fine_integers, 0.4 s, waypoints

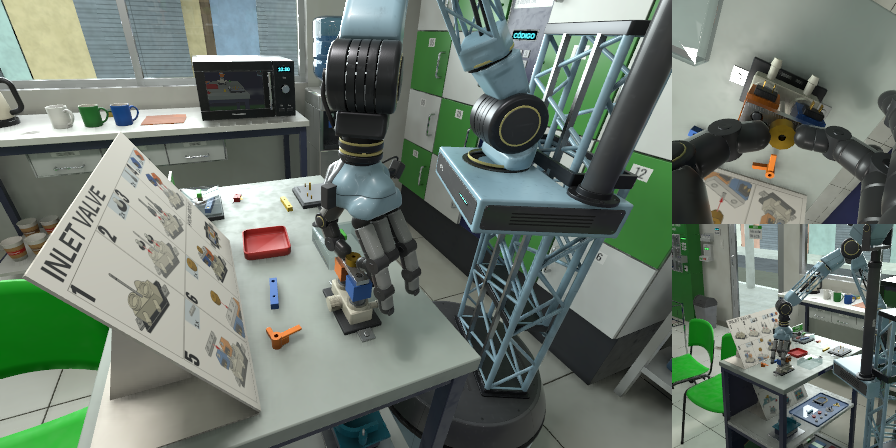R 425 397 102, 0 0 -100, -70 72 0, 19, tips 0 -24 158, 30 94 176, 0 18 159, -30 95 176. Camera 445 834 427, 2 -86 -50, -100 -4 2
42467,39748,10216,11808,-29082,36,1907,0,-2391,15759,3034,9448,17599,0,1845,15922,-3034,9506,17638

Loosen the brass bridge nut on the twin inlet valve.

42401,39641,10137,22062,-22286,-19,418,0,-1917,15560,3034,9411,17614,0,1141,15614,-3034,9497,17645
